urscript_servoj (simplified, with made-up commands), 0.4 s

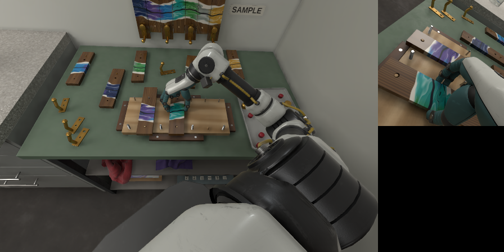R joints 11 52 121 83 -83 -18, 410 -275 33, -13 12 -98, 62 79 1, 50, tips 15 11 124, 24 76 125, 6 76 125, -10 43 56, -22 42 51. Torso joints 292. Base. Head -39 54. Camera 84 -50 528, 40 -36 -84, -62 -78 5
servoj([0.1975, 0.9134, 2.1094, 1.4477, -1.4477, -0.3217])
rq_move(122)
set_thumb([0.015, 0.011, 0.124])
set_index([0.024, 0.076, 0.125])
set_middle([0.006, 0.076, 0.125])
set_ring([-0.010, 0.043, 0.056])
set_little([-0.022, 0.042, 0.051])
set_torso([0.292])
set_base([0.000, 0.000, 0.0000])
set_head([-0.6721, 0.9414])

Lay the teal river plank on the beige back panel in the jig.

servoj([0.2181, 0.9481, 2.1228, 1.4826, -1.4463, -0.2955])
rq_move(59)
set_thumb([0.015, -0.001, 0.124])
set_index([0.024, 0.091, 0.125])
set_middle([0.006, 0.090, 0.125])
set_ring([-0.010, 0.041, 0.058])
set_little([-0.021, 0.040, 0.053])
